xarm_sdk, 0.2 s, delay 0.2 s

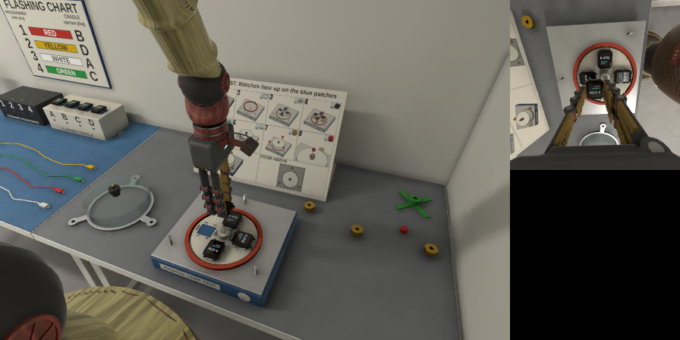R 437 113 914, 1 -1 -100, -98 -20 -1, 36. Base. Camera 66 -241 1393, 65 45 -61, 56 -83 -3
arm.set_servo_cartesian([436.9, 113.5, 914.1, -179.7, -0.8, -78.6])
arm.set_gripper_position(234)
base.move(0.0, 0.0, 0.0)

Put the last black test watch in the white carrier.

arm.set_servo_cartesian([403.9, 143.6, 877.0, -180.1, -0.2, -78.5])
arm.set_gripper_position(1)
